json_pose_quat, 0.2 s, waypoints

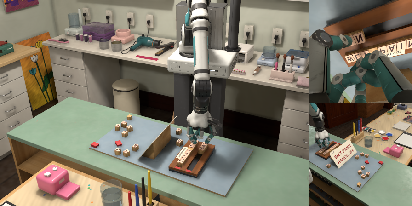R 551 170 79, -3 -5 -100, 20 -98 4, 29, tips 0 -37 146, -14 4 118, 9 13 148, -9 13 146, 20 7 91. Base. Camera 1795 496 927, -82 -34 -46, -37 93 -4
{"arm": {"position": [0.551, 0.170, 0.079], "rotation": [0.023, 0.994, 0.102, -0.020], "gripper": 0.029, "thumb": [0.000, -0.037, 0.146], "index": [-0.014, 0.004, 0.118], "middle": [0.009, 0.013, 0.148], "ring": [-0.009, 0.013, 0.146], "little": [0.020, 0.007, 0.091]}, "base": [0.000, 0.000, 0.000]}

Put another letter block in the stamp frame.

{"arm": {"position": [0.543, 0.139, 0.089], "rotation": [0.030, 0.953, 0.298, -0.046], "index": [-0.017, 0.005, 0.115], "little": [0.020, 0.007, 0.093]}}
